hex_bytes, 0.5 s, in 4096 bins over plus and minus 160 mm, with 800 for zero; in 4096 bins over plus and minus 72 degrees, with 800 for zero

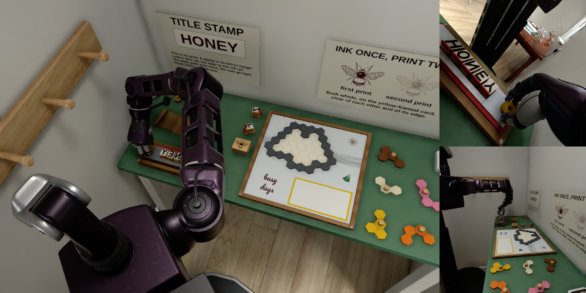R -317 935 612, 0 100 0, -18 0 -98, 19, tips 13 21 105, 20 52 105, 5 53 105, -9 35 50, -18 35 45. Base. Camera 980, -9 84 54, 99 10 0

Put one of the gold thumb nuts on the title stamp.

80280581F7FF7FF82BF2C8008008008008008008008008008017FF7F28098007F2800800800
